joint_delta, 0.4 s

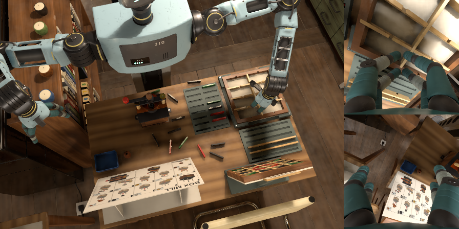R joints 97 102 -65 129 -70 115 91, 285 -394 353, 0 0 -100, -50 87 0, 112, tips 19 -66 131, 19 66 131, -19 66 131, -19 -66 131. L joints 51 102 -84 120 79 -59 -39, 298 440 64, 0 0 -100, -49 87 0, 3, tips 19 11 130, 19 -9 130, -19 -9 129, -19 9 129. Torso joints 749. Base. Camera 686 -37 1232, -35 6 -93, 23 97 -2

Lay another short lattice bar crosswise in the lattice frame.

R500500499500500500500500r500500500 L559269559302503377987506t500503501i500496501m500496502r500504502 B500500500
